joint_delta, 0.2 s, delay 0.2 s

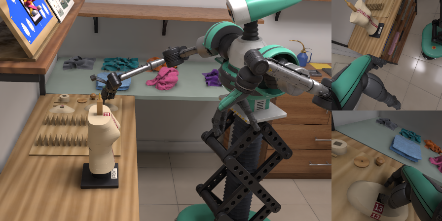R joints 51 51 -59 67 24 -86 129, 541 -524 30, 24 -15 -96, -26 -96 8, 10, tips 15 29 124, 15 63 126, 7 44 68, -10 40 60, -21 40 54. L joints 69 97 -42 97 108 -101 -43, 338 494 362, -23 27 -93, -60 72 36, 96, tips 15 12 123, 21 -106 124, 4 -106 125, -13 -107 122, -28 -104 102. Torso joints 285. Base. Camera 950 1456 910, -33 -85 -41, -94 34 6

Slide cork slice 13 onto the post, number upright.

R503507504512503491496490t501514496i502487496m500500497r500501497l500500498 B500500500
